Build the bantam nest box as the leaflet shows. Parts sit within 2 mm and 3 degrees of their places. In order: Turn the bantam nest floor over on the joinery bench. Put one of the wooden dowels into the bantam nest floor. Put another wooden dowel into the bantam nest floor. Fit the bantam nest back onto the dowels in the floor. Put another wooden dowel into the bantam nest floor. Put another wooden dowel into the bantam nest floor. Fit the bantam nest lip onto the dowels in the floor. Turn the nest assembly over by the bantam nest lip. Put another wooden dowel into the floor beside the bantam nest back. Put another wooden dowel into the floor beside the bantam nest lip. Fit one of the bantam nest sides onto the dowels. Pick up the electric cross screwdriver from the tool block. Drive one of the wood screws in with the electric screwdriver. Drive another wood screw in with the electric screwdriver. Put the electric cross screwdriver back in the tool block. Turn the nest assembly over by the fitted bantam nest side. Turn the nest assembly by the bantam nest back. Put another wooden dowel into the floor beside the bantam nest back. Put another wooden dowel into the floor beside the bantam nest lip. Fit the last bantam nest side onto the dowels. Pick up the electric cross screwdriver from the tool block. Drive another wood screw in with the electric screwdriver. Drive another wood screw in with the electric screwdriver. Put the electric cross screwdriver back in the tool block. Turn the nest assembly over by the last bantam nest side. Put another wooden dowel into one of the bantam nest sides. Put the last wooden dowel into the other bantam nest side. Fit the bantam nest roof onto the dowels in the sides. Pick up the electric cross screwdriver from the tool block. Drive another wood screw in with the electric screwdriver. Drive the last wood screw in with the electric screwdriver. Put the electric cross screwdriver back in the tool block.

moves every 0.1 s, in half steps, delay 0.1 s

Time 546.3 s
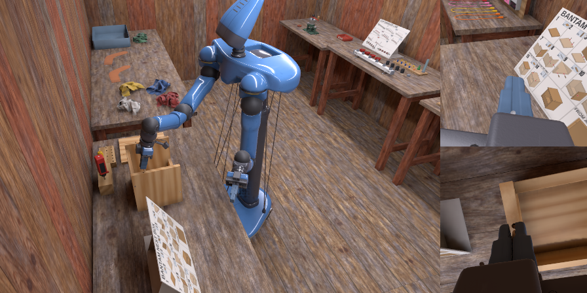C536 R414753551476597491466500594006e456721626 L520755500478527406403500523000e545792614

R494498498
R488500498
R492500499
hold
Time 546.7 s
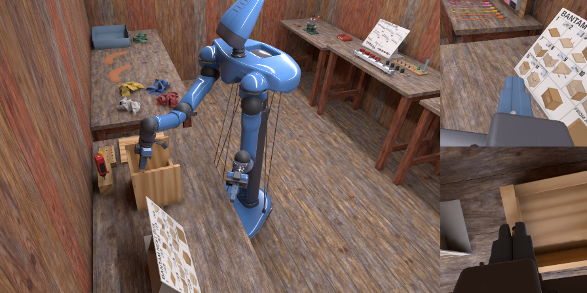C536 R412753550476597491466500594006e456719626 L520755500478527406403500523000e545792614

hold
hold
R498504499
R497508497
R499512497
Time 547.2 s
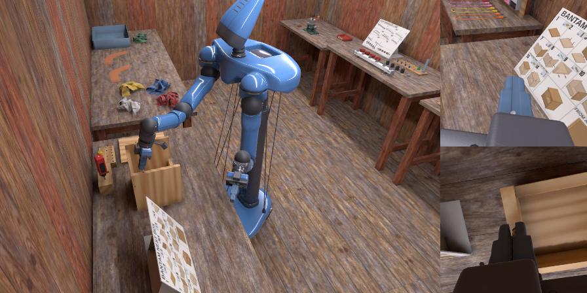C536 R412754550476597491466500594006e455719626 L520755500478527406403500523000e545792614

R500514500
R500510500
R500504500
hold
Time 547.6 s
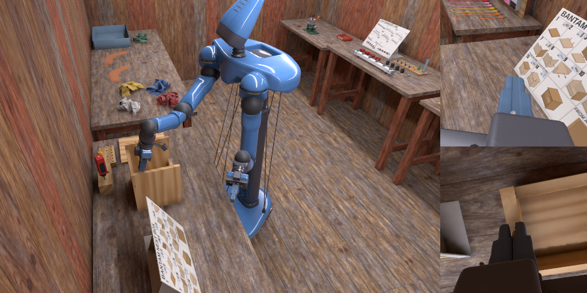C536 R412755550476597491466500594006e456719626 L520755500478527406403500523000e545792614

hold
R500512500
R500518500
R498512499
